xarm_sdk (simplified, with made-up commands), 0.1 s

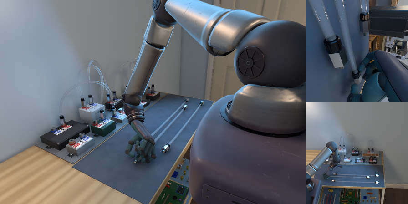R 390 -42 6, 4 74 -68, -99 -5 -12, 16, tips 17 25 107, 17 69 108, 6 44 74, -10 40 66, -22 39 60. Base. Camera 81 360 451, 46 -79 -40, -87 -49 -3
arm.set_servo_cartesian([389.5, -41.9, 5.7, -170.0, 46.6, -79.8])
arm.set_gripper_position(141)
arm.move_thumb(17.2, 25.2, 106.7)
arm.move_index(17.0, 68.7, 107.6)
arm.move_middle(6.4, 43.7, 74.0)
arm.move_ring(-10.2, 39.9, 65.9)
arm.move_little(-21.5, 38.7, 59.7)
base.move(0.0, 0.0, 0.0)

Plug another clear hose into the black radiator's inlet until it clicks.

arm.set_servo_cartesian([390.2, -42.5, 5.4, -170.0, 46.7, -79.8])
arm.set_gripper_position(130)
arm.move_thumb(17.2, 27.7, 106.7)
arm.move_index(17.0, 66.2, 107.6)
arm.move_middle(6.4, 43.8, 73.8)
arm.move_ring(-10.2, 39.9, 65.8)
arm.move_little(-21.3, 38.6, 59.7)
base.move(0.0, -0.2, 0.0)
